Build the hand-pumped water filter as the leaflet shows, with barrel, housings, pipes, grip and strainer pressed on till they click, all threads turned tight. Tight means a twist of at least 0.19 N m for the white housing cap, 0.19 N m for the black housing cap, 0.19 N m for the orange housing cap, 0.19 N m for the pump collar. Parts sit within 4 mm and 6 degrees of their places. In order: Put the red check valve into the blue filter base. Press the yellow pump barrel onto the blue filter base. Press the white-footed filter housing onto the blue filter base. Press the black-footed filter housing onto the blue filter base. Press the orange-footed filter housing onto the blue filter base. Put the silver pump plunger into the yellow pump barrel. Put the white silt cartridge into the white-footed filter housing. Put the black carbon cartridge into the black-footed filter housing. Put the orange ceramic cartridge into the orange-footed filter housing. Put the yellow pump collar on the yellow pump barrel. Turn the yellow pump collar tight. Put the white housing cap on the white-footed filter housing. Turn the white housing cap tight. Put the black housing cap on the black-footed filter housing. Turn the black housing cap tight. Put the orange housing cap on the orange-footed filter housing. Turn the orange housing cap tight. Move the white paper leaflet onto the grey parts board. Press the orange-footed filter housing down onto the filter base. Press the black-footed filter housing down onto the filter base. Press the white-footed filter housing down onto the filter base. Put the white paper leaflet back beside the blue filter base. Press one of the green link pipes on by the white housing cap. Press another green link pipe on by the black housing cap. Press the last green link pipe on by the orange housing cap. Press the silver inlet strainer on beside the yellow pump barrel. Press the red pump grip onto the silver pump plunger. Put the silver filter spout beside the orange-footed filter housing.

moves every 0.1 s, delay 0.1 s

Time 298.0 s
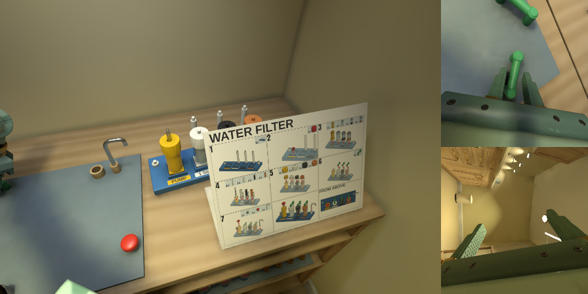C545 R529671153423472442544412484110e580617199 L335637336465587465412483544029e386559297

hold
hold
L500500500500500500478
hold
hold
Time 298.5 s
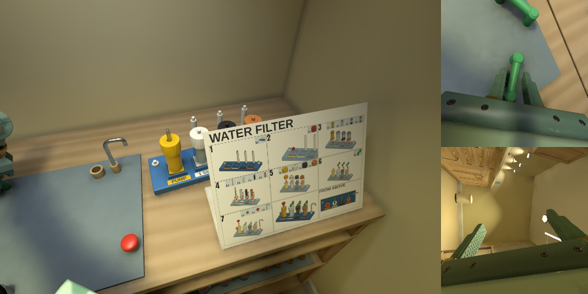C545 R529671153423472442544412484110e579617199 L335638336465587465412483544014e386559297

hold
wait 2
L505488502500502500500
L511476506500506500500
L525472514500513500500
L540472522499519499500
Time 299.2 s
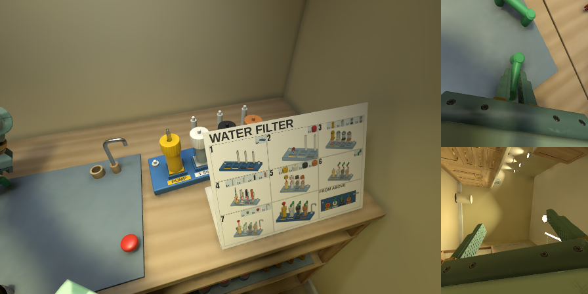C545 R529671153423472442544412484110e580617199 L339631338463587467415482550013e380552292

L548472527499523500500
L551473528500525500500
L553473526500526500500
L554473525499526500500
L555473524499526500500
